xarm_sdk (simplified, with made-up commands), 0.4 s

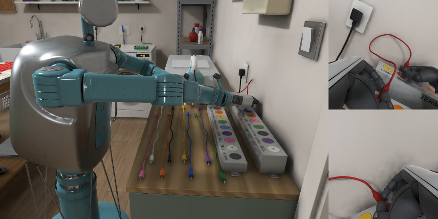R 731 157 79, 44 80 -42, 88 -47 2, 2, tips 17 34 106, 19 57 107, 7 45 64. L 619 197 56, 48 -80 -36, -86 -51 -3, 2, tips 17 -34 106, 19 -57 108, 6 -44 64. Base. Camera 445 -842 436, -7 93 -37, 100 7 0
right.set_servo_cartesian([730.8, 157.0, 79.3, 177.1, -65.1, 64.5])
right.set_gripper_position(15)
right.move_thumb(17.2, 34.0, 106.3)
right.move_index(18.5, 56.8, 107.5)
right.move_middle(6.6, 44.8, 63.6)
left.set_servo_cartesian([618.6, 196.7, 56.4, -175.0, -68.9, -64.3])
left.set_gripper_position(13)
left.move_thumb(17.4, -34.0, 106.4)
left.move_index(18.7, -56.7, 108.3)
left.move_middle(6.3, -44.5, 64.5)
base.move(0.0, 0.0, 0.0)

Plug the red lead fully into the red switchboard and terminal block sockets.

right.set_servo_cartesian([730.6, 157.1, 82.7, 177.1, -65.1, 64.4])
right.set_gripper_position(0)
right.move_thumb(16.7, 36.5, 104.7)
right.move_index(19.5, 53.8, 105.5)
right.move_middle(6.6, 44.8, 64.5)
left.set_servo_cartesian([619.0, 196.6, 55.9, -175.0, -68.9, -64.3])
left.set_gripper_position(0)
left.move_thumb(17.2, -37.4, 105.1)
left.move_index(19.4, -52.7, 106.3)
left.move_middle(6.3, -44.5, 65.0)
base.move(0.0, -0.1, 0.0)
